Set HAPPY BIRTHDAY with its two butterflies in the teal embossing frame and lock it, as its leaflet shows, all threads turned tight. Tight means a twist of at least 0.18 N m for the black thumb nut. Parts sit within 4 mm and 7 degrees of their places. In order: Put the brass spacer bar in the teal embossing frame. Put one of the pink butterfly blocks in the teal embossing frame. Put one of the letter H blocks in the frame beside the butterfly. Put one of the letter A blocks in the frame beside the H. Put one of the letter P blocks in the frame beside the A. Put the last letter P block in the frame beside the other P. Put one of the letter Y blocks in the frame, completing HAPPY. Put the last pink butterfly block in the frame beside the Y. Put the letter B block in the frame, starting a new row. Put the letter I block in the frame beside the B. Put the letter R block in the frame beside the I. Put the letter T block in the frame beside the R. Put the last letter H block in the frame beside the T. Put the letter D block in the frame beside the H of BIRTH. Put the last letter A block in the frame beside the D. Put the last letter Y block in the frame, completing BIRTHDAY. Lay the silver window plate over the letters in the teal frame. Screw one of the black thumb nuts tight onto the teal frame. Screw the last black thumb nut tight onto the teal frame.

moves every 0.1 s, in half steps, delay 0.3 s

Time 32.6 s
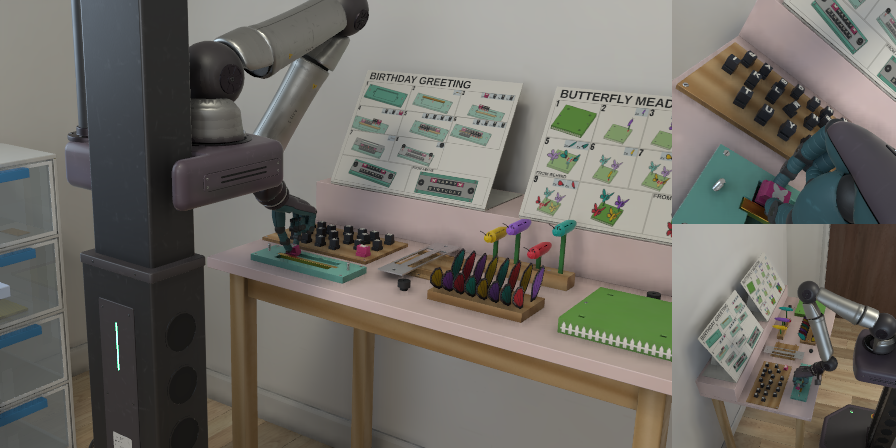C516 R476637700506599512562487577003t515534624i517558625m506546562r490543556l478542551e501514680

R500510503493500508500
hold
hold
R499510498498500501500
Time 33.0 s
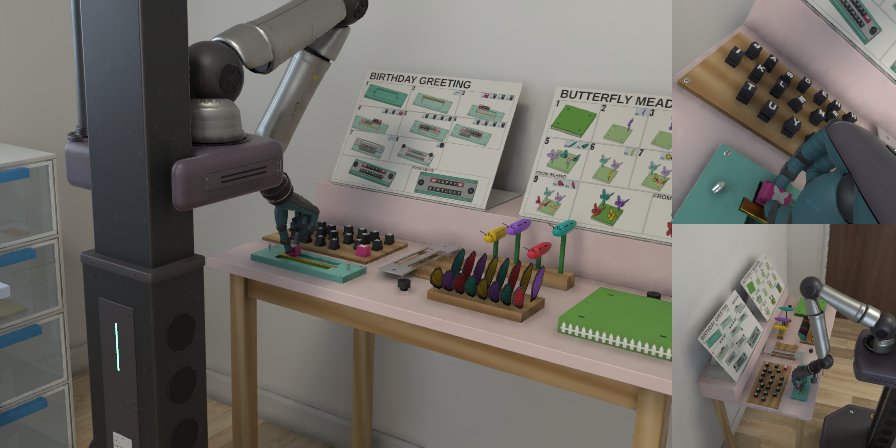C516 R477637701501600505562496578004t515532624i516557624m506546562r490543556l478542551e500509678

hold
R499508498
R499504498
R499498498
R499490498t504513497
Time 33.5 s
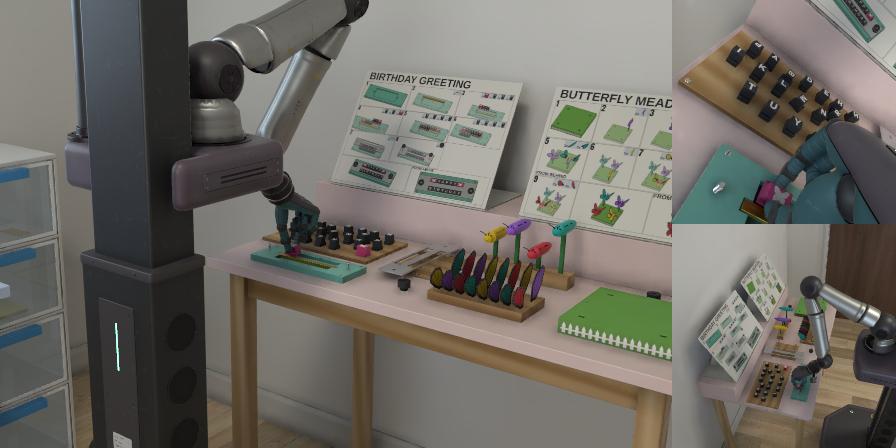C516 R477637701500600504562497578004t515532624i516557625m506546562r490543556l478542551e500508678

R499482498503500498500
R499472496508500494500
R500470493513500490500t501509497i502490496
R500474493516500488500
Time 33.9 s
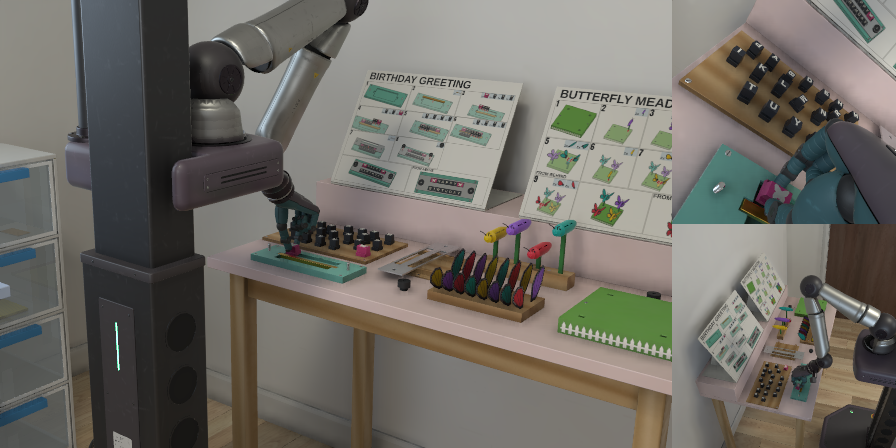C516 R476637701500600504562497578003t516534624i516558625m506546562r490543556l478542551e500507677

R499484496514500489500
R499492496
Rt499509497
hold
